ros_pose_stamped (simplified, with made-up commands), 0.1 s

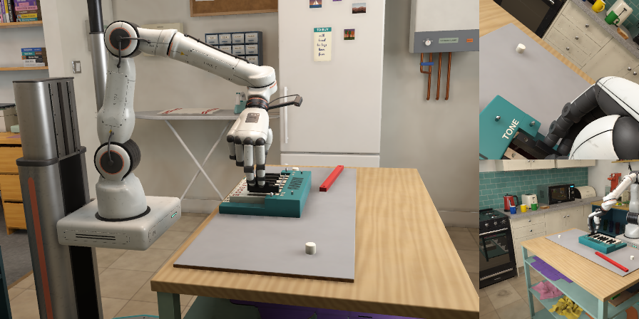R 511 -53 98, -2 -2 -100, -2 -100 2, 7, tips 22 52 177, 34 80 178, 9 81 178, -15 61 79, -31 60 72. Base. Camera 766 -1240 434, -24 94 -22, 97 24 -3
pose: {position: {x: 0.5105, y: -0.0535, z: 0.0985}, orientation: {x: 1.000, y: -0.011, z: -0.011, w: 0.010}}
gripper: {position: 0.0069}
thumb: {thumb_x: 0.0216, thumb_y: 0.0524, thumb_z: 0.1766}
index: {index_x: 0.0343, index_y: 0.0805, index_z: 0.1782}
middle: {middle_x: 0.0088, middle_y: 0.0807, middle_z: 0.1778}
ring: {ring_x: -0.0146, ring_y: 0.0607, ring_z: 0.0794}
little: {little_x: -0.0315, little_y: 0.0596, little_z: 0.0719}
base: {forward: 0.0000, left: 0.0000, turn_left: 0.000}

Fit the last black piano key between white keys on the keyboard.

pose: {position: {x: 0.5102, y: -0.0527, z: 0.0899}, orientation: {x: 1.000, y: -0.012, z: -0.013, w: 0.011}}
gripper: {position: 0.0000}
thumb: {thumb_x: 0.0233, thumb_y: 0.0626, thumb_z: 0.1736}
index: {index_x: 0.0331, index_y: 0.0748, index_z: 0.1763}
middle: {middle_x: 0.0084, middle_y: 0.0752, middle_z: 0.1752}
ring: {ring_x: -0.0149, ring_y: 0.0610, ring_z: 0.0792}
little: {little_x: -0.0307, little_y: 0.0591, little_z: 0.0725}
base: {forward: -0.0001, left: 0.0001, turn_left: 0.000}
